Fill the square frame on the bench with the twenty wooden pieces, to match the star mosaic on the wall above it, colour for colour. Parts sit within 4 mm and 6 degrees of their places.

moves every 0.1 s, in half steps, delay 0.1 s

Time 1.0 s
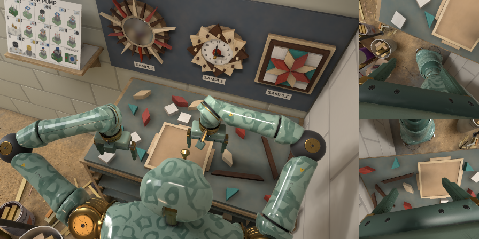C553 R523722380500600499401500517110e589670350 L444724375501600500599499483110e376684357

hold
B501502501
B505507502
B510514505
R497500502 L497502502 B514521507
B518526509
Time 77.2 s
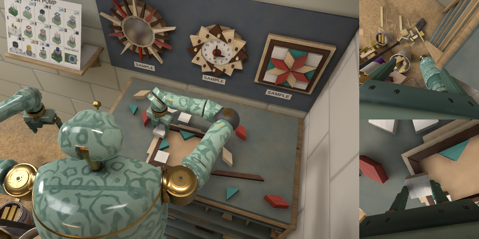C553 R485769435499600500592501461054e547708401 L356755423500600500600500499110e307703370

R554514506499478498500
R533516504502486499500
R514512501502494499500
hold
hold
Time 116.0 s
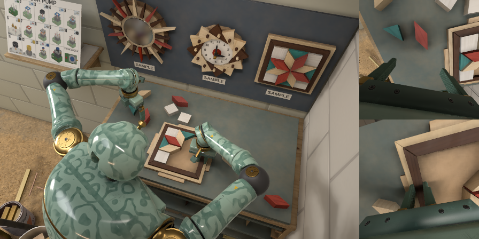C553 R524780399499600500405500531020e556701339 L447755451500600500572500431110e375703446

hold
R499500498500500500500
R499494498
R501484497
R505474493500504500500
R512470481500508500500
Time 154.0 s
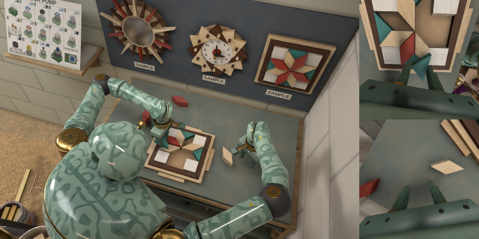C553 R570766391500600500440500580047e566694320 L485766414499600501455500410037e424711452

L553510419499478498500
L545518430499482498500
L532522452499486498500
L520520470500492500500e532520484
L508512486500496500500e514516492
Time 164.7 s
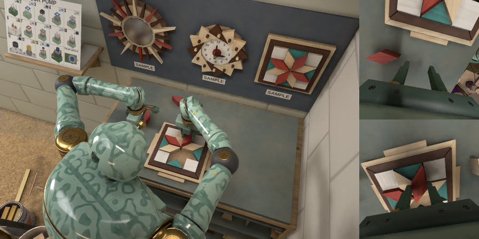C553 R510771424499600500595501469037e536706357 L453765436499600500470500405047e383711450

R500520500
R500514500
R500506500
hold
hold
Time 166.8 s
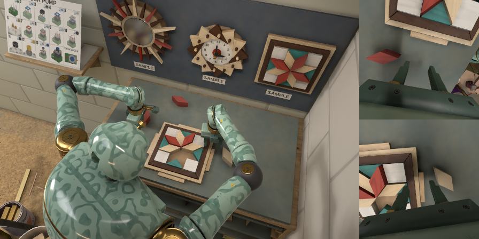C553 R544770410499600500599501489050e555703341 L453765436499600500470500405047e383711450

R574534469499488498500
R552534477499492498500
R530524487500494500500
R515510494
hold
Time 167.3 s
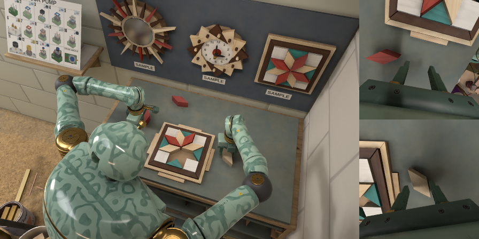C553 R554776406499600500600501495050e559707335 L453765436499600500470500405047e383711450

hold
R497500499
hold
R499508498
R500516500
R500514500
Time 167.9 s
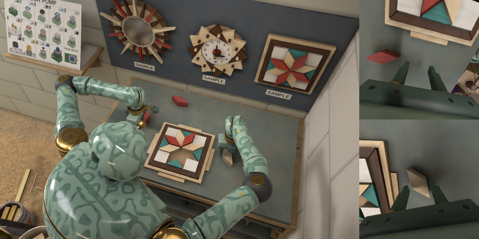C553 R554778406499600500600501494050e559708336 L453765436499600500470500405047e383711450

R500506500
R499502498
hold
hold
R500498500499500498460
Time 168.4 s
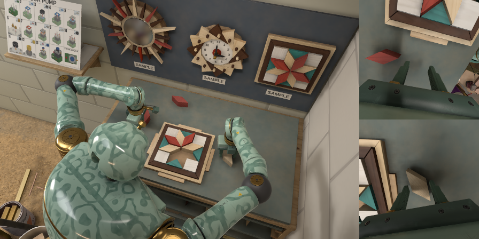C553 R554779406499600500600501494050e559708336 L453765436499600500470500405047e383711450

R500498500499500498460
R499498498500500500460
R499498498500500500490
R499498498500500500490
R497488499500500500490
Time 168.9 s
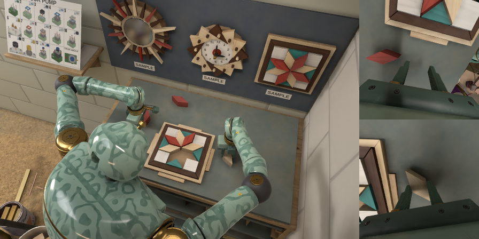C553 R554779406500600499600500494037e559708336 L453765436499600500470500405047e383711450

R490474499
R473450497500504500500
R453434495500508500500
R429434493500510500500
R408446488500512500500
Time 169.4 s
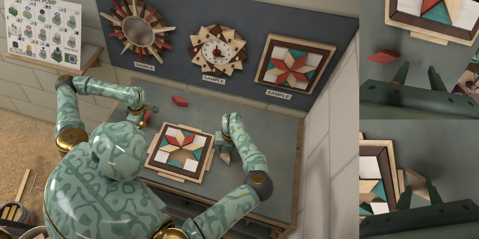C553 R547768406500600500600500491037e559701335 L453765436499600500470500405047e383711450

R395466489498516501500
R390484489499516503500
R387496489501516502500e479510528
R391500487500516500500
R403504489500514500500
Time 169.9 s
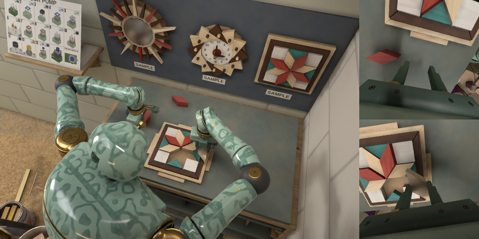C553 R518762403500600500597500477037e554699341 L453765436499600500470500405047e383711449

R419506491499512503500
R441512494499508503500
R463516496500504500500
R482510497500502500500
hold
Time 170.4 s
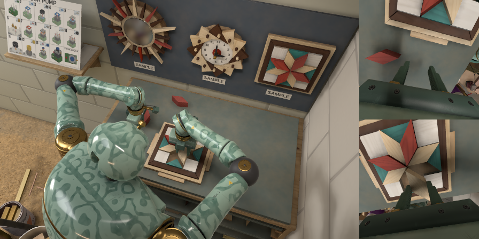C553 R502765401500600500595500469037e549702347 L453765436499600500470500405047e383711449

hold
R502500499
hold
hold
R500502500
R500506500
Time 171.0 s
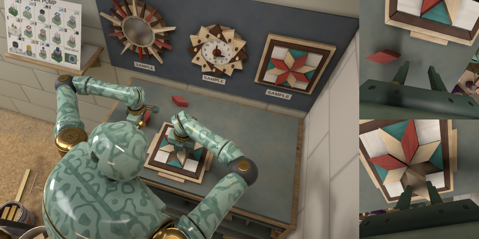C553 R502765401499600500595501469037e549702347 L453765436499600500470500405047e383711449

R500516500
R500524500
R499520503
R500510504
R499508503
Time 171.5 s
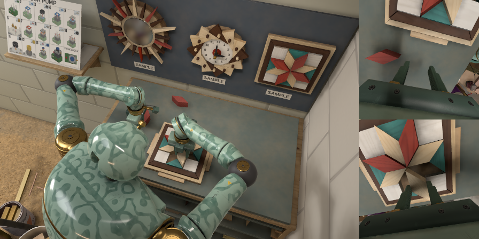C553 R502770402499600499595501469037e549705347 L453765436499600500470500405047e383711449

R500510500
R501510497
R501506497
R501506497
R499510498
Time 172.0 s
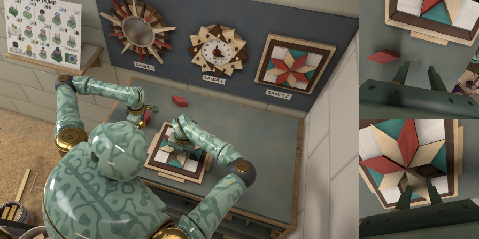C553 R502772402499600499595501469037e549706347 L453765436499600500470500405047e383711449

R499516498
R498520497
R500514496
R501506497
hold
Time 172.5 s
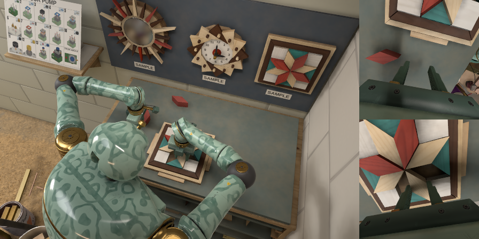C553 R502776401499600500595501469037e549709347 L453765436499600500470500405047e383711449

hold
R500500500500500500510 L507498508500502500504
R500498500 L518498520500506500500
R499490498 L534498538500512500500
R500476496 L548500555500518500500
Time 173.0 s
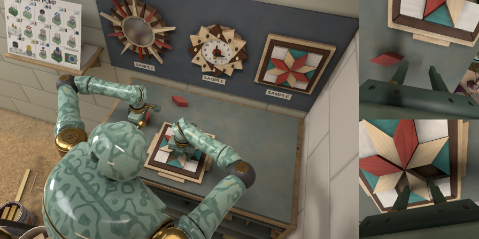C553 R502775401499600499595501469047e549708347 L457765441499600500465500406051e386711450

R508460486 L561500573500524500500
R516450472 L570498582502526499500
R529458451 L575498586502528499500
R539476431 L575498586502528499500
R549490416 L575498586502528499500
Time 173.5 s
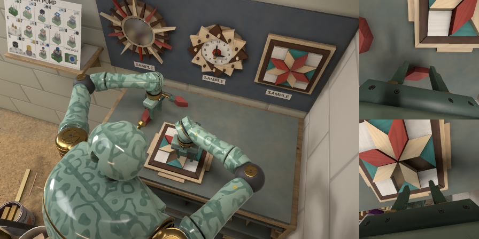C553 R509766390499600500595501469047e557702338 L476765464499600499442498418051e404714453

R554496409 L573498587502528499500
R556500405 L574502589502528499500
R556500405 L572508585503526498500
R556500405 L567524577503524498500
R555500406 L557538567503522498500
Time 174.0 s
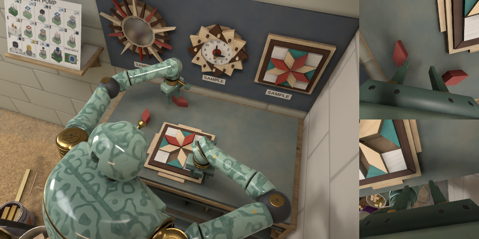C553 R522765367499600500595501469047e569701313 L493768484499600498426498433051e431717450

R549502416 L541538548503516498500
R540500429 L524528530503510498500
R527500450 L511514515
R517500469
R508500486 L499498503
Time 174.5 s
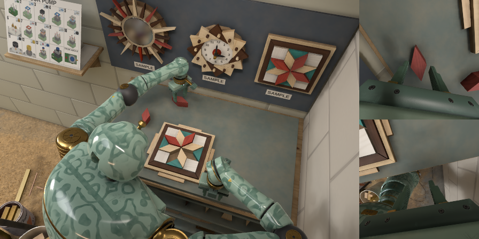C553 R532766352499600500595501469047e573701292 L499774491500600499421499439051e445718444

hold
hold
hold
L500510500
L500518500
L500516500
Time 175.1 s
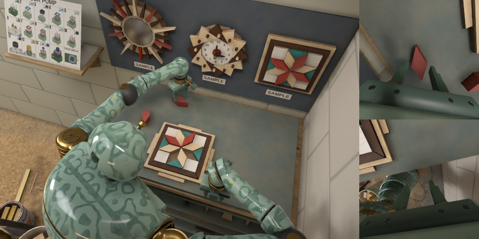C553 R532766351499600500595500469047e573701292 L499776491500600499421499439051e445719444

hold
R499498498
L499498498500500500460
L499500498500500500460
L500500500500500500462
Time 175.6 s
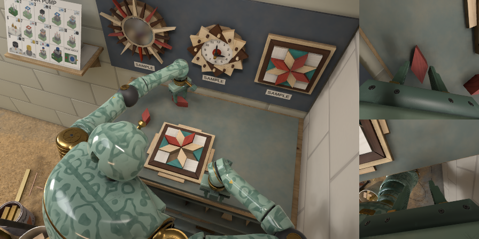C553 R532765351499600500595500469047e573701292 L499777491500600499421499439037e445719443

hold
L500498500
L498488497
L499474491
L502452476500502500500
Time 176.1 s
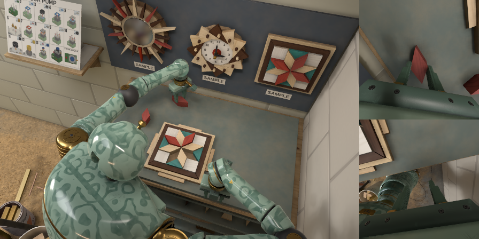C553 R532766351499600499595500469047e573701292 L499776491499600499421499439037e444718444

L506436455
L508434431500504500500
L511444411498506501500
L510466397498506501500
L513484391498506501500
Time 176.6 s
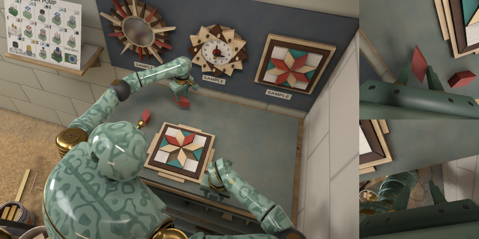C553 R532765351499600500595500469047e572701292 L502761475500600500419500442037e435715449

L515496390498506501500e493490504
L515498390498506501500
L515500390498508501500
L514498388497508499500
L514498388497506499500
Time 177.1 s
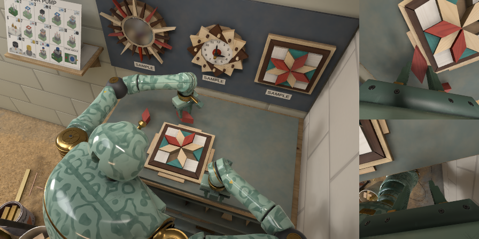C553 R532765351499600499595500469047e573701292 L506760447499600501415500447037e435713449

L516500387498506501500
L517500389498506501500
L514500393498506501500
L511502403498506501500
L510506418500506500500
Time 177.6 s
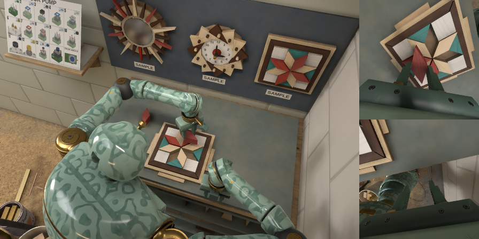C553 R532765351499600499595500469047e573701292 L511760416499600500412499452037e446710444

L508512442
L505516465499502498500
L500512484
hold
hold
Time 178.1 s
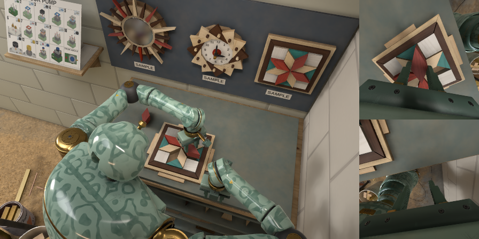C553 R532765351499600499595500469047e573701292 L512763407500600500411500454037e449712442

L500498500
hold
L500502500
L500506500498500501500
L500514500
L498522501
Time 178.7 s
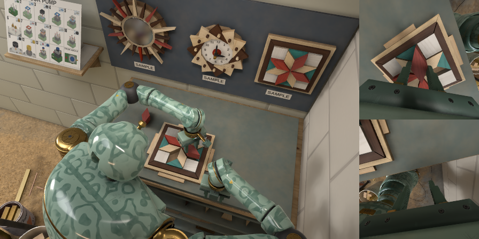C553 R532765351499600500595500469047e573701292 L512765407499600499411499454037e450713442

L497520502
L493512504
L495508503
L497508499
L499508498
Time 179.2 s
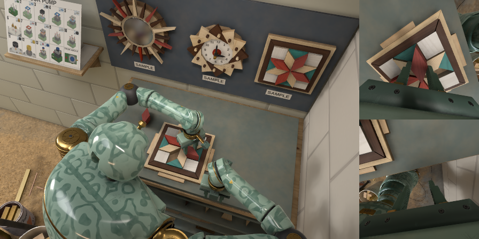C553 R532765351499600500595500469047e573701292 L511769408499600499411499454037e448716442

L499508498
L499508498
L499510498
L502516499e501520497
L502518499
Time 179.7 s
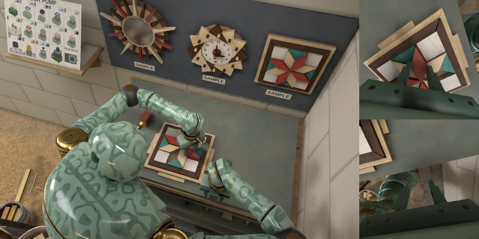C553 R532766351499600500595500469047e573701292 L512773408499600499411499454037e449718442

L499514498
L499506498
hold
L500500500
hold
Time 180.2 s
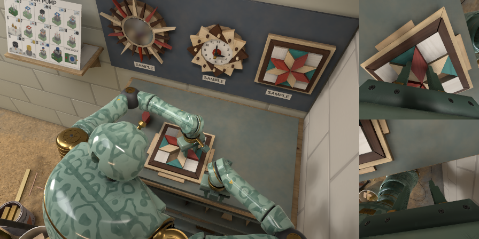C553 R532765351499600500595500469047e573701292 L512774408499600500411499454037e449720441

hold
L497500499500500500510
hold
L500498500
L500490500
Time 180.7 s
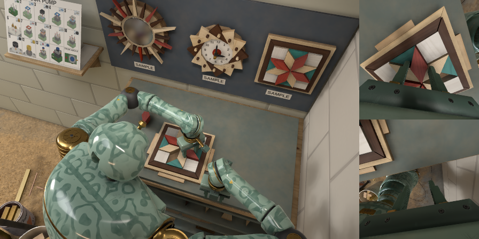C553 R532765351499600500595500469047e573701292 L512774408499600500411499454047e449720442

L498480501
L489474509500502500500
L480472521
L462482538500502500500
L449492552500504500503
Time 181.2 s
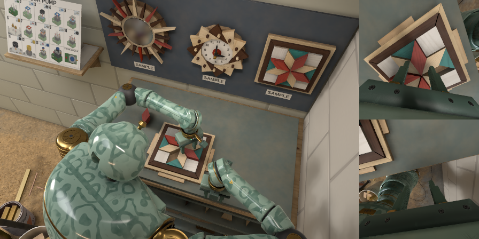C553 R532765351499600500595501469047e573701292 L506768414499600500411499455047e444716445

L436498565500506500500
L429500573500506500500
L426500575500506500500
L427500574501506502500
L428500576501506502500
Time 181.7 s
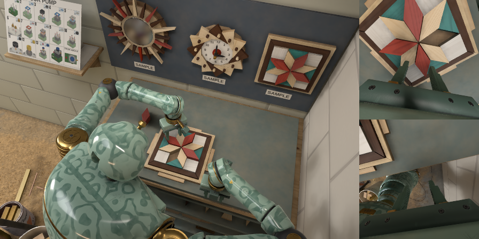C553 R532765351499600500595501469047e573701292 L487768433499600500408499460050e421717452

L427500577501506502500e413510506
L426500575500504500500
L426500575500504500500
L428500576503506501500
L431502572501506502500
